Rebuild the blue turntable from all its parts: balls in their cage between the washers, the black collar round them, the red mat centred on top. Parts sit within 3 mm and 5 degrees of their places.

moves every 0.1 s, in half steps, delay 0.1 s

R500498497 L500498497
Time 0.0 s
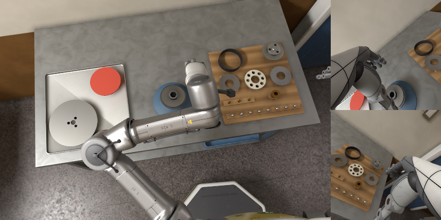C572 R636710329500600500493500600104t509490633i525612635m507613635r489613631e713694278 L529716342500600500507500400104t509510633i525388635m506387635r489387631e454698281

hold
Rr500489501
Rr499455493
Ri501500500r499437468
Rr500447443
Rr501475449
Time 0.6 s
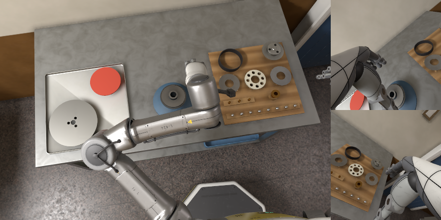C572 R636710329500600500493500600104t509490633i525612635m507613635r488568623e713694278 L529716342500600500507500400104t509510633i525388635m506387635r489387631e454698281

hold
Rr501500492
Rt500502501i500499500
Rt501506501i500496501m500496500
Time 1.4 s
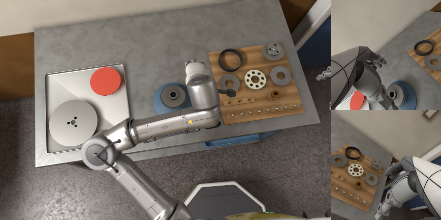C572 R636710330500600500493500600086t510501636i526603635m506604635r489543572e713694278 L529716342500600500507500400104t509510633i525388635m506387635r489387631e454698281

Rt501502499i500495500m500490500
Rt501506500i500496500m500495500
Rt501504500i500496500m500496500
Rt501503500
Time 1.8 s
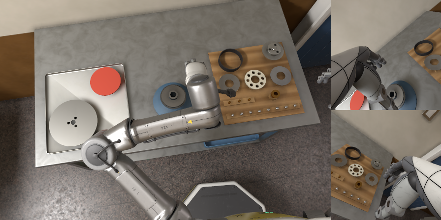C572 R636710330500600500493500600073t511505634i526595636m506593635r489543572e713694278 L529716342500600500507500400104t509510633i525388635m506387635r489387631e454698281

R500496494t501503500
Rt500500499
Rt500507500i500497500m500496500r500500499
Rt500501500i500499500m501500500r500501500
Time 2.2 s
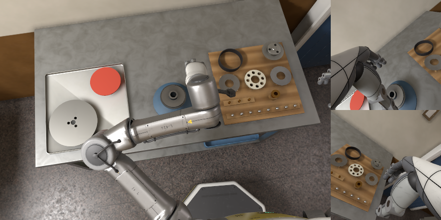C572 R636710329500600500493500600067t512508634i526592636m506592635r489543572e713693278 L529716342500600500507500400104t509510633i525388635m506387635r489387631e454698281

Rt500501500i500501500m500501500r501500500
Rt500499500m500502500r500500501 B500501499
Ri500501500 B500510494
B500524486
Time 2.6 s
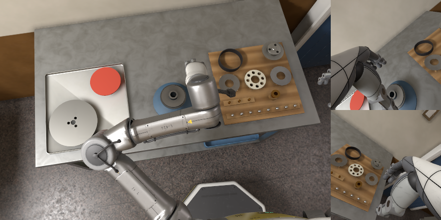C572 R636710329500600500493500600066t512510634i526592636m507591635r490543572e713693278 L529716342500600500507500400104t509510633i525388635m506387635r489387631e454698281

B500539478
Rr500500499 B500550472
B500557468
B500557468
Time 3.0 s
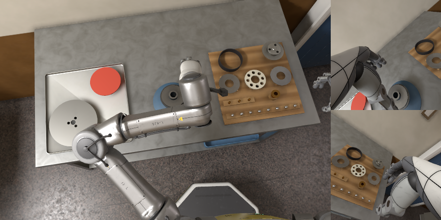C572 R627710324500600500500500600066t512510634i526592636m507591635r489543572e698693266 L521716344500600500500500400104t509510633i525388635m506387635r489387631e440698290

B501551471
B501539477
B500524486
L507498498
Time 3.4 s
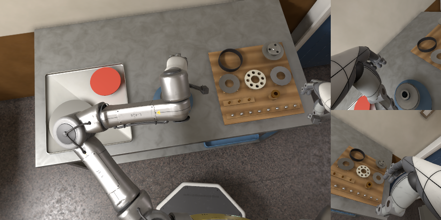C572 R617710320500600500508500600066t512510634i526592636m507591635r489543571e686693257 L512716348500600500492500400104t509510633i525388635m506387635r489387631e430698299

hold
hold
hold
hold
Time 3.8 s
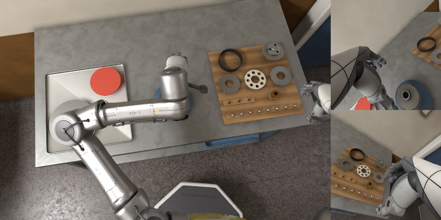C572 R618710319500600500508500600066t512510634i526592636m507591635r489543571e686693257 L514716347500600500492500400104t509510633i525388635m506387635r489387631e430698299

hold
hold
hold
hold
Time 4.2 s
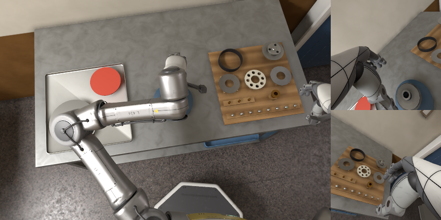C572 R617710319500600500508500600066t512510634i526592636m507591635r489543571e686693257 L513716347500600500492500400104t509510633i525388635m506387635r489387631e430698299

R493502496499500504500
R481506494496498510500
R468512491494496519500e502508501
R455516485492496527500e505510497
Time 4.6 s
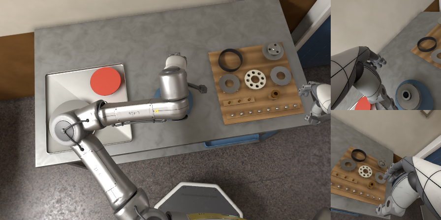C572 R614711318495600498507502600066t512510634i526592636m507591635r489543571e686694257 L513716347500600500492500400104t509510633i525388635m506387635r489387631e430698299

R440518477487498539500e507514495
R427518471481500550500e507516495
R418512466474504560500e508520494
R411500462468508570500e511522491
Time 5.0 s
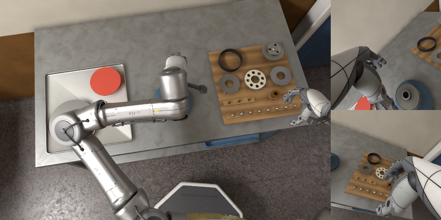C572 R600714313467593488504514599066t512510634i526592636m507591635r489543571e687697256 L513716347500600500492500400104t509510633i525388635m506387635r489387631e430698299

R409484461459514578500e512524489
R414466465449520586500e513528488
R422448477440528594500e513534488
R440430499428538599500e514532483
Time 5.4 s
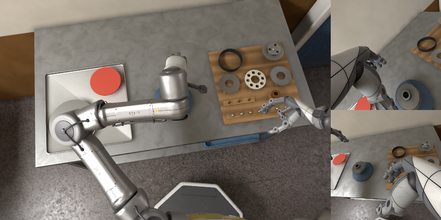C572 R580709305421554471498545589066t512510634i526592636m507591635r489543571e690702253 L513716347500600500492500400104t509510633i525388635m506387635r489387631e430698299

R465420525416546602500e514532481
R497422561407554604500e514530478
R531440596397562604500e514532478
R567468630387570603500e513530479
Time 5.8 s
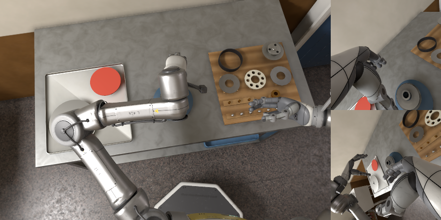C572 R574690315403475494476582552066t512510634i526592636m507591635r489543571e693707249 L513716347500600500492500400104t509510633i525388635m506387635r489387631e430698299

R595500646384572603500e509534487
R611522647387572600500
R610534633392566594500
R599540615400560591500e493516523
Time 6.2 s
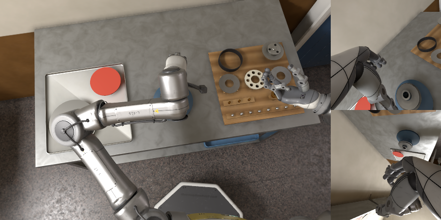C572 R595689347452447570431572507066t512510634i526592636m507591635r489543571e694711247 L513716348500600500492500400104t509510633i525388635m506387635r489387631e430698299

R582552595404556586500e491516532
R568578575405552579500e488512535
R555598550405550573500e490512533
R548616531406548569500e488512532
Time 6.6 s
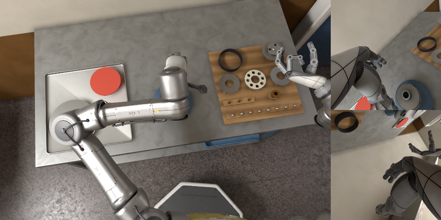C572 R614704368505497600403524505066t512510634i526592636m507591635r489543571e692714253 L513716348500600500492500400104t509510633i525388635m506387635r489387631e430698299

R541624514407548565500e488508529
R533626499411546560500e489508525
R524618484415544556500e488512526
R514604472420540550500
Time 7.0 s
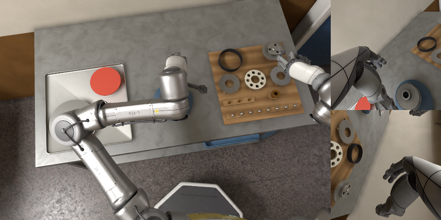C572 R622729370520557580405493529066t512510634i526592636m507591635r489543571e691715256 L513716348500600500492500400104t509510633i525388635m506387635r489387631e430698299

R503588463428536543500
R497572460437532536500
R493558462444528528500
R489544464453522523500
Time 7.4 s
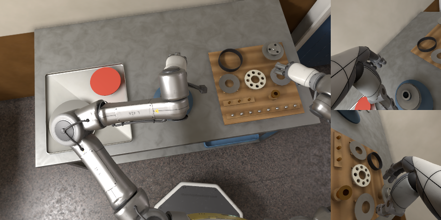C572 R623752360509595530422488562066t512510634i526592636m507591635r489543571e689717260 L513716347500600500492500400104t509510633i525388635m506387635r489387631e430698299

R489532467461518517500
R491522474471512512500
R494512482482508508500
R495504490490504505500
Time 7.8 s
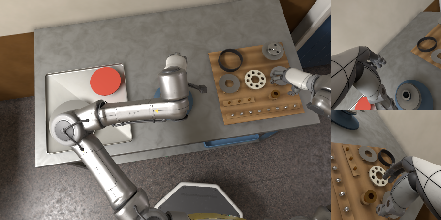C572 R621759353500600504431497572066t512510634i526592636m507591635r489543571e688718261 L513716348500600500492500400104t509510633i525388635m506387635r489387631e430698299

R498500496
hold
hold
hold
R498510499t501503500i500497500m500497500 L481508497503502500500t500497501i500503501m500503500r500503500
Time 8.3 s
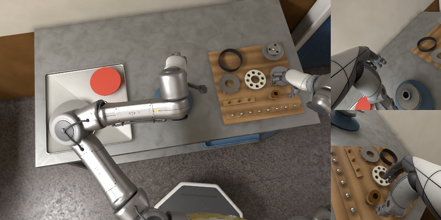C572 R621760353498600501431498573066t512510634i526592636m507591635r489543571e688718261 L513716348500600500492500400104t509510633i525388635m506387635r489387631e430698299

R498522499t501505500i500495500m500495500 L459520496504506498500t501494501i500507501m500507500r500507500
R498532499m500495500 L433534498508512497500t501491500i500509500m500510500r500510500
R498536499t501504500i500495500m500495500 L418542497512518495500t502490500i500510500m500511500r500510500
R497538497t501504500i500495500m500495500 L406548495515522495500t502491499i500509499m500510500r500510500
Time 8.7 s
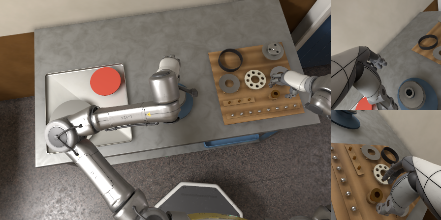C572 R621764353498600501431498573057t513514634i526587636m507587635r489543571e688720261 L506720348501600503488503401093t510504634i525395636m506394635r489394631e422701293

R498532499t501504500i500495500m500495500 L400550496518524494500t502490500i500510500m500510500r500510500
R500524497t501504500i500495500m500495500 L398556496519526493500t502490500i500510500m500511500r500511500
R501516498t501504500i500494500m500495500 L400560496521528491500t502489500i500511500m500511500r500511500
Rt501504500i500494500m500495500 L408566497519526493500t502489500i500511500m500511500r500511500
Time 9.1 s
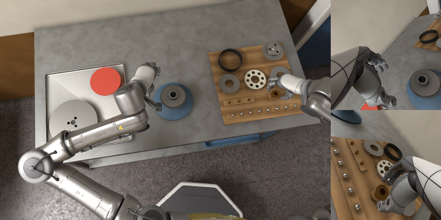C572 R620772353498600501431498573045t513519634i526581636m507580635r489543571e688723261 L483733348507598516469518407064t512490634i525409636m506409635r489409631e399707260

Rt501504500i500494500m500495500 L416574496519526493500t502489500i500511500m500511500r500511500
Rt501504500i500494500m500495500 L435580496517522493500t501491501i500511500m500511500r500511500
Rt501504500i500494500m500495500 L453578496512518495500t501491501i500511500m500511500r500511500
Rt501504500i500494500m500495500 L473568498508512497500t501491500i500506500m500505500r500505500
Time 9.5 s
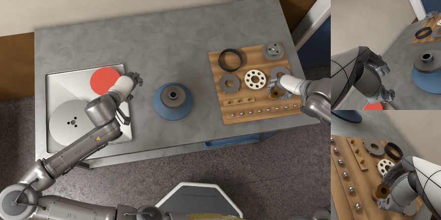C572 R620772353499600502431498573034t514524634i526573636m506574635r489543571e688724261 L468748347515595527454531417038t514477634i525423636m506423635r489423631e395701242

Rt500499500i500499500m500495500 L489550498505508497500t501496500i500505500m500505500r500505500
Rt500502500i500498499m500499499 L497526497t501496500i500503500m500503500r500503500
Rt501507499i499496499m500498499r500500498 Lt500498499i500503499m500501499
Rt501510498m500498498r500500497 Lt501492498i500505499m500502499
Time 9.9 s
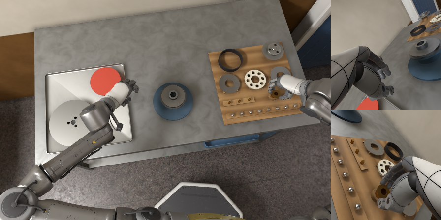C572 R620772353499600502431498573032t514523634i526571636m506571635r489543571e688724262 L465757348518594529450534420025t515471634i525430636m506430635r489429631e394703241

Rt501508499m500498499r500500497 Lt500500499i500501500m500499500
Rt501508499i499495499m500496499r500500497 Lt500497500i500501500m500501500
R500496497t500507499r500500497 Lt500495499i500502499m500502500
R500482497t500508499r500500497 Lt500492499i499504499
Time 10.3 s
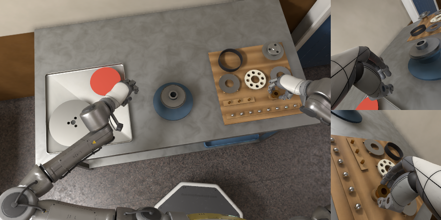C572 R620772353499600502431498573030t514525634i526571636m507572635r489543567e688724261 L466757347518594529450534420019t516467633i525432635m506430635r489430631e394703241

R497462497t500508499r500501497 Lt499503501i500498501m500500501
R483440498t501509499r500501497 L500498497
R462430498t501510498r500501497
R429436497t501511497i500494498m500495498
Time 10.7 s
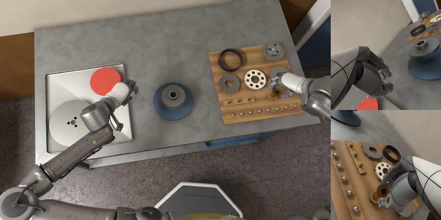C572 R618764353499600502432498573030t514525634i525570636m507571635r489544563e687720264 L466757347518594529450534420020t516467634i525432636m506431636r489430631e394703241

R403452495t501511497r500501498 Li500499500
R389470494t500510498
R386480494t500511498i499495499r500502499
R385484493t501511498
